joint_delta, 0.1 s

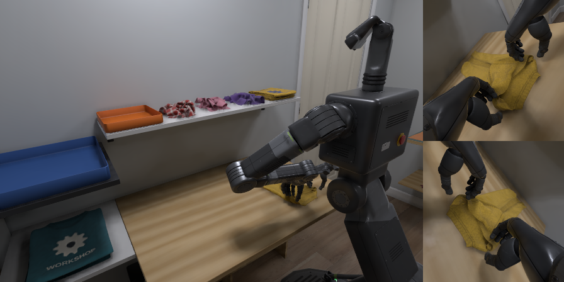R joints 27 52 -90 133 -8 -65 69, 223 -114 821, 0 0 -100, 89 46 0, 33, tips 15 23 124, 21 71 125, 4 71 125, -12 71 122, -28 73 109. L joints 42 36 -108 131 -6 -82 86, 218 51 827, 0 0 -100, -92 39 0, 33, tips 15 -23 124, 21 -71 126, 4 -71 126, -13 -72 122, -28 -74 109. Torso joints 388. Base. Camera -411 877 1493, 80 -48 -35, -53 -85 -5

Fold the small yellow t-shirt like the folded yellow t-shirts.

R500500500496500503500501t500500500i500500500m500500500r500500500l500500500 L501499498493499506503501t500500500i500500500m500500500r500500500l500500500 B500500500
